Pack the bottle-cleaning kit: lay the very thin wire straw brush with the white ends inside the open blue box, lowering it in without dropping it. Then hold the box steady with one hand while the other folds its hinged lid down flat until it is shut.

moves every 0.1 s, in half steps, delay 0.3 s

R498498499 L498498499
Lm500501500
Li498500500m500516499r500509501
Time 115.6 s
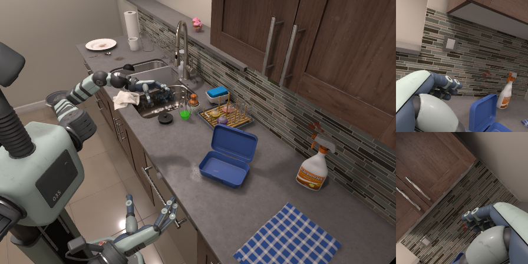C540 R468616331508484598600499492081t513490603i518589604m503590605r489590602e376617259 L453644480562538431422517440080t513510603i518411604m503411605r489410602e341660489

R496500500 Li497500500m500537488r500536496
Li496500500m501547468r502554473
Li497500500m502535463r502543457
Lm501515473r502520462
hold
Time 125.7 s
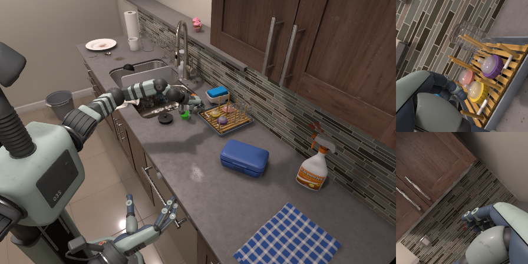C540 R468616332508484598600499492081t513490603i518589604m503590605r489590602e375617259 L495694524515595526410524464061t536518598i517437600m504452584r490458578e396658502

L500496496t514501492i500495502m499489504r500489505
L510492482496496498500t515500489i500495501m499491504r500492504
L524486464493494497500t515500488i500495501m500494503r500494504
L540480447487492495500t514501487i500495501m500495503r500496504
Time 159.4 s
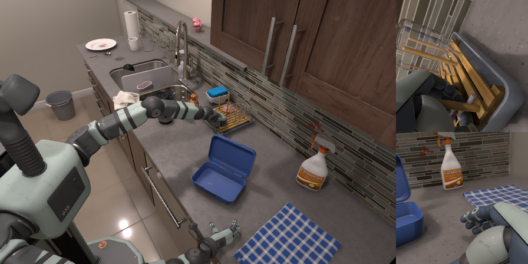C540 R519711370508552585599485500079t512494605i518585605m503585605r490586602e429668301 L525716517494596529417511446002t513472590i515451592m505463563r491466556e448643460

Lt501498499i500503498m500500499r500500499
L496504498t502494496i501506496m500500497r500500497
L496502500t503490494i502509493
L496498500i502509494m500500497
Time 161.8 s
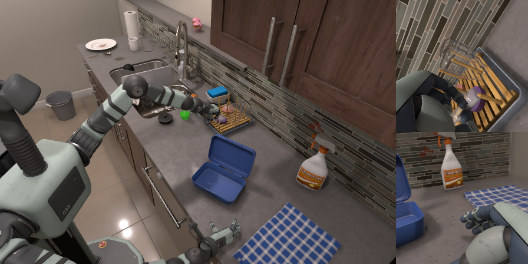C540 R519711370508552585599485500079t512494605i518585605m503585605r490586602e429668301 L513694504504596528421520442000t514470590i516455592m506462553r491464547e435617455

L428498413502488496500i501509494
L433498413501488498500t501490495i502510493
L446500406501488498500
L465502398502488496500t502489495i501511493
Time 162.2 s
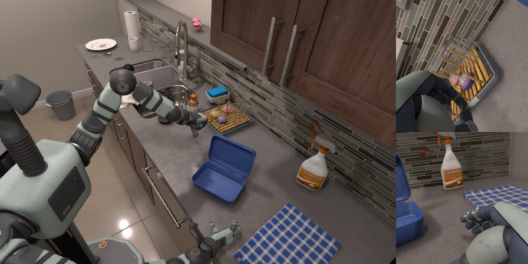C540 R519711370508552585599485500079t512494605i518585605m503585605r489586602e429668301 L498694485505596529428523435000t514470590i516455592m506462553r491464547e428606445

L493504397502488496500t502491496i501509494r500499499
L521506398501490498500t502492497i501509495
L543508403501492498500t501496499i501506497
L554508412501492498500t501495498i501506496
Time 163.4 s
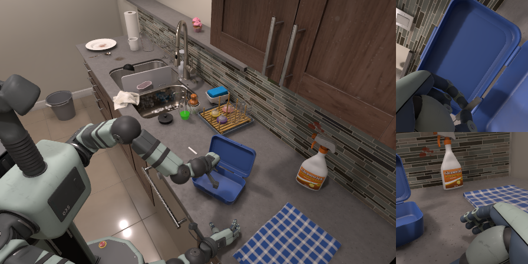C540 R519711370508552585599485500079t512494605i518585605m503585605r490586602e429668301 L513697424504594533444529423000t514469590i517456592m506462553r491463546e437622400

L529500462
L518500473499500497500t502493497i501508495
L508498486t502496498i501506496
Le508534501
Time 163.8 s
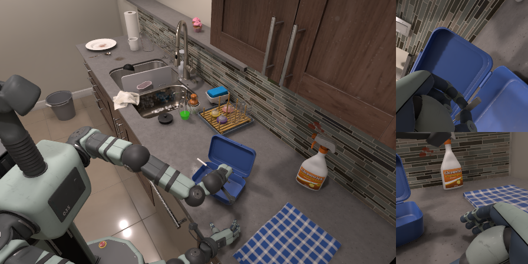C540 R519711370508552585599485500079t512494605i518585605m503585605r490586602e429668301 L524699411504594534448530420000t513469590i516456592m506462553r491463546e443645391

hold
hold
L505516515494498500500
L513534525485498500500
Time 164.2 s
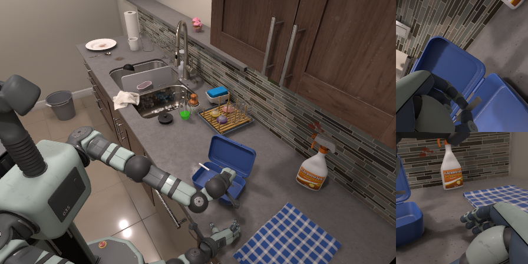C540 R519711369508551585599485500079t512494605i518585605m503585605r490586602e429668300 L526699407504594533448531420000t514470590i516456592m506462553r491463546e445655389

L516548529482498501500
L515554526483498499500
L507554518487498495500
L499550508490500492500
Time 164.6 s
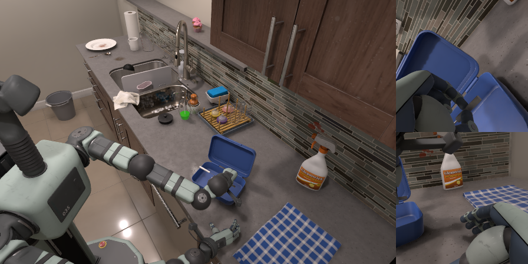C540 R519711369508551585599485500079t512494605i518585605m503585605r490586602e429668301 L529704410504596526449525418000t514470590i516456592m506462553r491463546e447657392

L493538501495502491500
L493526501
L494520504499500497500
L494518504499500497500
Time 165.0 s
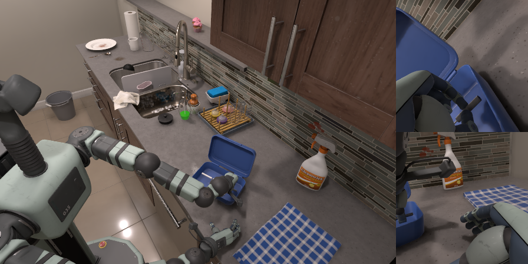C540 R519711370508552585599485500079t512494605i518585605m503585605r490586602e429668301 L531717413507598518450519416000t514470590i516456592m506462553r491463546e450660397

hold
hold
hold
hold
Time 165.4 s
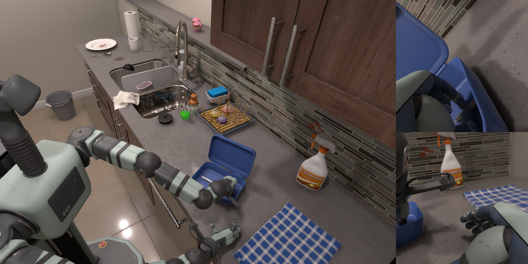C540 R519711370508552585599485500079t512494605i518585605m503585605r490586602e429668301 L531721413509598517450520416000t514470590i516456592m506462553r491463546e450661398

hold
L491500505
hold
hold
Lt500494498
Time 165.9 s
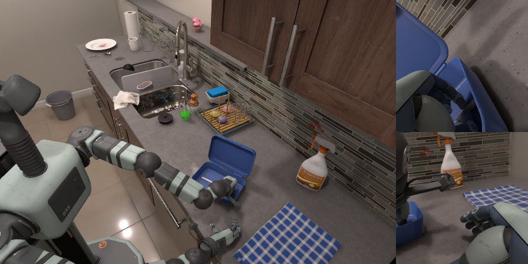C540 R519711370508551585599485500079t512494605i518585605m503585605r490586602e429668301 L531721413510598517450520416000t514470590i516456592m506462553r491463546e450661398

Lt499495498
Lt500494498
L494498504t500497499i500503498
Lt501500500i500501500
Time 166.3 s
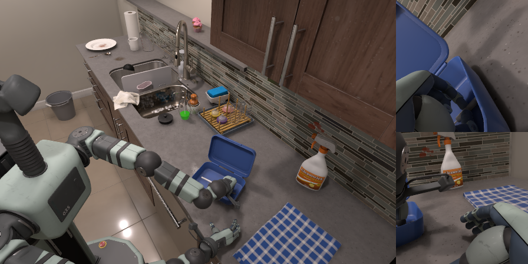C540 R519711370508551585599485500079t512494605i518585605m503585605r490586602e429668301 L531721413509598517450520416000t514470590i516456592m506462553r491463546e451660398

L494496504t501501500i500499500
L494496504t501501500
L494484504t500501500i500499500
L494466504t500502500i500498500
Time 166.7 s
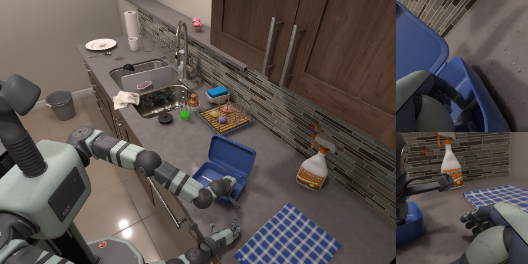C540 R519711370508551585599485500079t512494605i518585605m503585605r490586602e429668301 L531721413509598517450520416000t514471590i516455592m506462553r491463546e451660399

L492450503t500506500i499493499m500501503r500501502
L490440502498502499500t500504500i499493499m500501506r500501504
L481428509500506496500t500502500m500501506r500501504
L470420515502510490500t500499500m500500505r500501505
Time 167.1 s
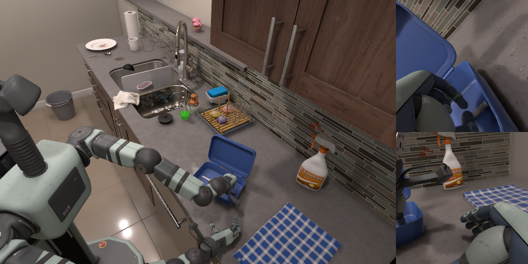C540 R519711370508551585599485500079t512494605i518585605m503585605r490586602e429668301 L531716413509598517450520416002t514473590i516453592m506462553r491463546e450657399

R500498511 L461414516501514487500m500500504r500501504
R505502528 L456414516499516487500r500501504
R511506546 L459416526499518487500
R516506555 L467420542501518487500
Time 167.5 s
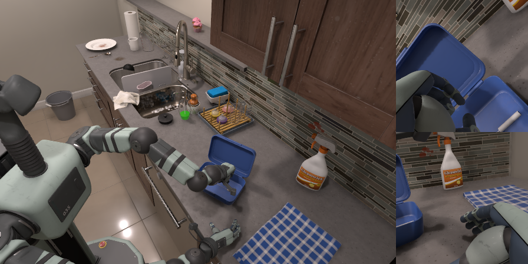C540 R519711370508551585599485500079t512494605i518585605m503585605r490586602e429668300 L527700415515597517446523419007t514475590i515447591m506464560r491465552e448638405

R518506560 L477432560503514488500
R519506562 L488446575502512490500
R517508557500500500500 L499460584501510492500e478476582
R513506551 L506472583500508494500e487490581
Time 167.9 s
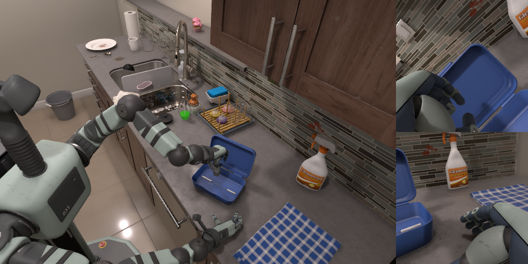C540 R523712380508551585599485500079t512494605i518585605m503585605r489586602e432670309 L520682422528595514439529426007t514475590i515447591m506464562r491466555e438615419

R508504542 L508480575500506496500
R502502531501500498500 L504484562500504496500
R499498523 L502486546502504496500
R497496518 L501488529502504496500
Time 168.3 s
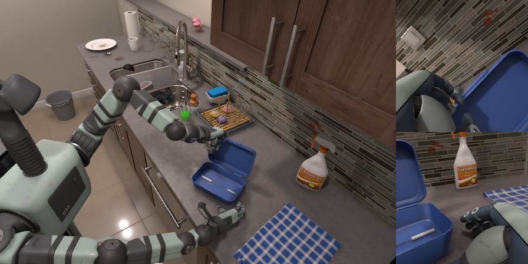C540 R527714392507552585599485501079t512494605i518585605m503585605r490586602e433676326 L520675440534593512435532431007t514475590i515447591m506464562r491466555e432608437

R495498513e484516563 L499492517
R492500503e492510540 L499496508
Re498506510
hold
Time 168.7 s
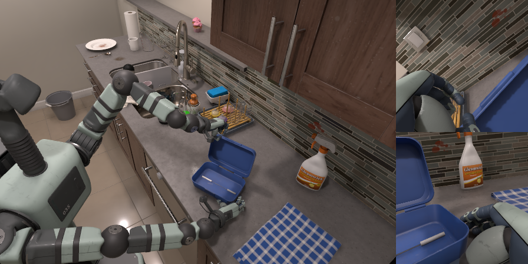C540 R528714398507551585599485501079t512494605i518585605m503585605r490586602e431680339 L522672449536592511434534433007t514475590i515447591m506464562r491466555e430607446

hold
R493496497
hold
hold
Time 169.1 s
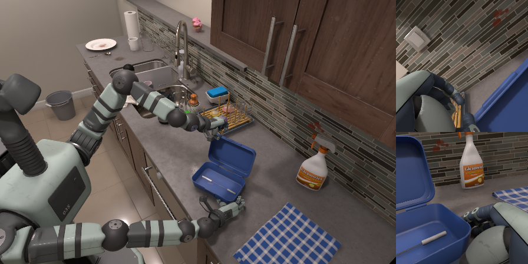C540 R528715398507551586599485501079t512494604i518585605m503585605r490586602e430682344 L522672450536592511434534433007t514475590i515447591m506464562r491466555e429607447

hold
hold
L500496496
L500496494
hold
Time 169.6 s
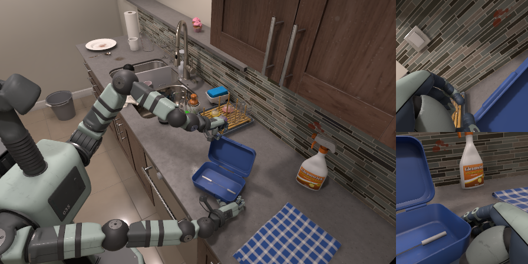C540 R528715398507551585599485501079t512494604i518585605m503585605r490586602e430682344 L522672450536592511434534433007t514475590i515447591m506464562r491466555e429607447

hold
L496498498
hold
Lt500500501i500499502m500500501
Lt501505507i499492509m499499510r500501505
Lt500518514i500478514m498492527r500500521
Lt500527513i501470510m498468540r498478542
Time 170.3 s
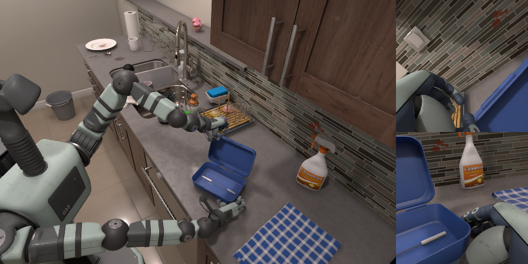C540 R528715398507551585599485501079t512494604i518585605m503585605r490586602e429682345 L522672450536592511434534433007t514475590i515447591m506464562r491466555e430608446

Lt499527506i503475503m499450531r498454542
Lt498518500i504488499m500456515r497446524
Lt498510498i503495499m500478501r500468505
Lm500491499r500484498
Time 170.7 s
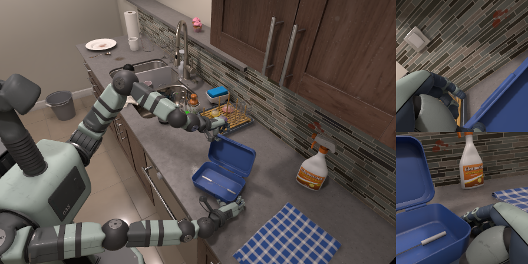C540 R528715398507551585599485501079t512494604i518585605m503585605r490586602e429682345 L522672450536592511434534433038t515491604i514424606m504455590r491465579e430608446

Lr501493498
hold
R492496499t500503500i500496500m500497500r500497500e511492474 L498508499t500497501i500503501m500506500r500503500
R489496500t500507500i500493500m500493500r500494500e517484444 L499530502t500493501i500507501m500510500r500508500
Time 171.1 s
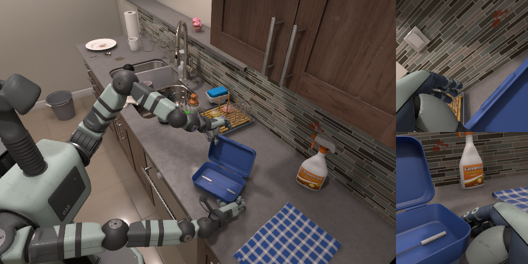C540 R528715398507551585599485501079t512494604i518585605m503585605r490586602e429682345 L522672450536592511434534433080t512509604i518411604m503413605r489415603e430608446

R487494499t501500500i500491500m500490500r500491500 L500548504500502500500t500490501i500509501m500511500r500511500
R488496497t501497500i500497500m500489500r500490500 L500556506t500494500i500508499m500505500r500504500
Ri500503500m500489500r500489500 L495544502t500496500m500503501r500504500
Ri500504500m500489500r500489500 L486524487t500499500i500496498m500501500r500503500
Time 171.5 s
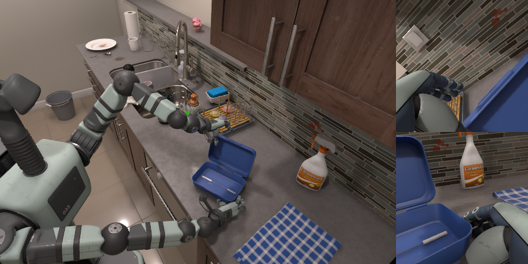C540 R528715399508551585599485501073t512496605i518581605m503582605r490583602e431680339 L522675450536592511434534433079t512507604i518415606m503417605r489415602e431609446

Rm500489500r500489500 L477502471t500497500i500492499m500502500
Rt500502500i500497500m500502500r500501500 L472488462t500499500i500501500m500500499
R493498497i500497500m500505500 L471482462t500499500i500506500m500499500r500504500
Rt500503500i500497500m500504499r500504500 L470484463m500499500r500505500
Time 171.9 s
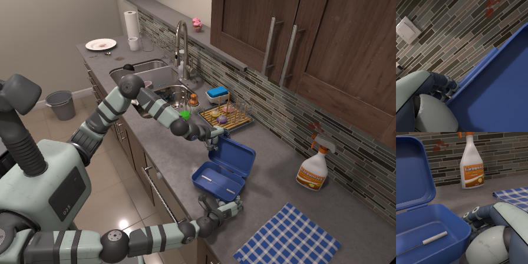C540 R527715399508551585599485500069t513493604i518581605m503569605r490569602e432679334 L522685450536592511434534433065t512500605i518422605m503422605r490422602e434612447

R494500500i500498500 L470492463503500499500t500499500m500500501r500505500
R494500498r500499500 L470500463503500497500m500501500r500497500
Rt500502500m500499500 L469508461504500495500i500500501
Ri500499500r500498500 L468518458505500493500i500499500
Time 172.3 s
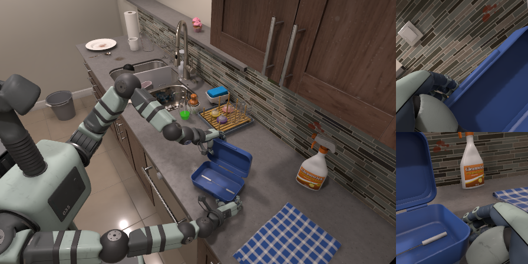C540 R527715398507551586599485501067t513495604i517578605m503570605r490569603e432679335 L516682442537592511434534433063t512499605i518423605m503422605r490426602e432608443

Ri500499500 L469528461505500493500
R493498495t500501500i500498500 L471534462507498494500
Rt500501500m500499500 L474538465507498494500e517518429
Rr500499500 L475542468507500494500e516524426
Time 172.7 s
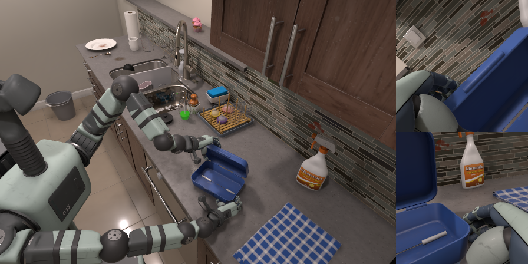C540 R527715398507551586599485501064t513497604i517577605m503569605r490568603e432679335 L510684434540591514435539435062t513498605i518423606m503423605r490423602e432607435

Rt500501500i500499500m500499500 L477544473505500493500i500501500e517528433
Rt500501500i500499500m500499500r500498500 L483544478e513530438
Rt500501500i500499500 L486538481e508526449
Rt500501500i500499500m500499500 L485532483
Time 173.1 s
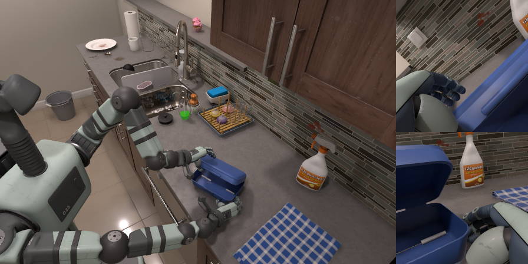C540 R527715398508551586599485501061t513498604i517576605m503568605r490567603e432679334 L505693427544588518437545436062t512498604i518423605m503423605r490423602e435611421

Ri500499500m500499500 L484522482499500502500
R494498498t500501500 L481510477496500505500
Ri500499500m500499500r500499500 L481498473494500508500
Rt500502500 L483490473491502511500
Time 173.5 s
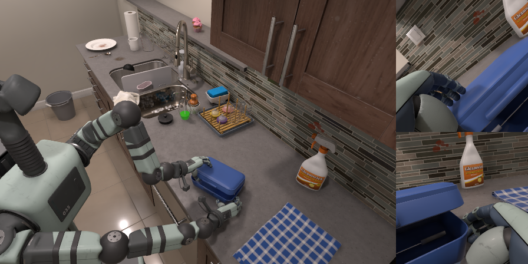C540 R527715398508551586599485500059t513499604i517575605m503567605r490566603e432679334 L502701422546587519438547437062t512498604i518424605m504423605r490423602e437616410

Ri500498500m500499500r500498500 L486486477488502512500
L487486479488502512500
Rt500501500m500499500 L490494483492502510500
R494498498t500502500i500498500m500498500 L493506491493500506500
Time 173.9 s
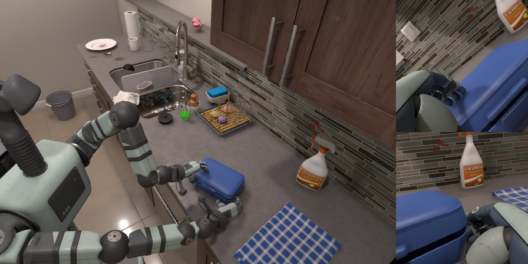C540 R527715398508551586599485501058t513500604i517574605m503566605r490566603e432679334 L498702417541590515436540435062t512498604i518424605m503423605r490423602e435614410

Rr499498500 L497512497496500505500
L498516499
R494500498t500502500i500498500m500499500r500498500 L498522499497500503500
L500526500
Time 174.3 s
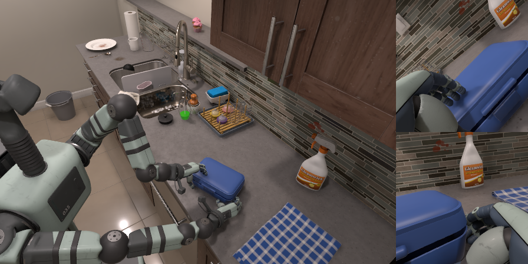C540 R527715398508551586599485501056t512501604i517573605m503565605r490564603e432679334 L496702413534594508432531433062t512498604i518424605m503423605r490423602e433611414

L501528503496502505500
R499500502
L503524503m499503502r499502501
Lm499502503
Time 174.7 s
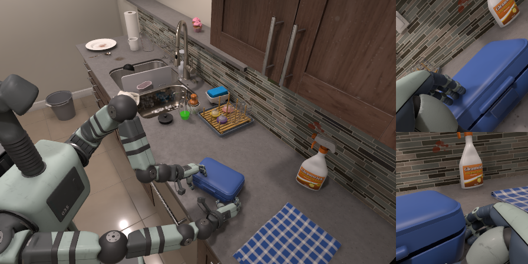C540 R526715397508551586599484500053t512503604i517573605m503564605r490563603e432680334 L496703413534594508433531433063t512498604i518424605m504421604r490421602e435612413

Lr499503501
Lm499502503
L501522503m500504503
hold
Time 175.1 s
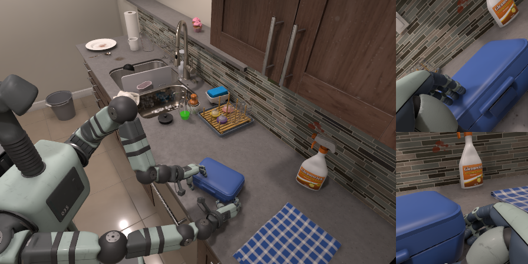C540 R526715397508551586599484500053t512503604i517573605m503564605r490562603e432680334 L496703413534594509432531433063t512498604i518424605m503422604r490422602e435613413

Lm500504503r500503500
hold
hold
Lm500503503
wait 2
Lm500504503
Lr500501500
Lm499504504
hold
Lr500499500
hold
Lm500503502
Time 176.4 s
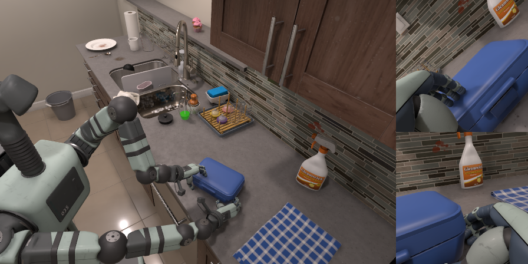C540 R526715397508551586599484500053t512503604i517573605m503564605r490562603e432680335 L496703413535593509433532433062t513498604i518424605m504423605r489424602e435613413

Lr500499500
hold
Lt500501500i500499500r500499500
Rt500498501i501500501m500502501r499503500 L501512503t500504500i500496500m500499502r500496500
Rt500492501i501508501m500513502r499514501 L501494503t500507500i500492500m500494502r500492500
R498500488t500488499i500512500m500519501r500519501 L498472504t500510499i500493500m500489500r500492500
R494496467t500490498i500513498m500522499r500519500 L493450506t500509499i500494500m500488499r500493500
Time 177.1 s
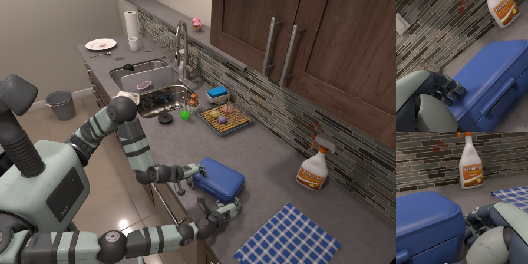C540 R526715397508551586599484500053t512503604i517573605m503564605r490562603e432680335 L496703413535593509433532433062t513498604i518424605m503423606r489423602e435613413

R488490447i500508498r500515498 L475438509i500495499m500493498r500494500
R487482438r500512498 L458432513
R489470434r500506499 L454440515
R490458437i500501500 L458452517
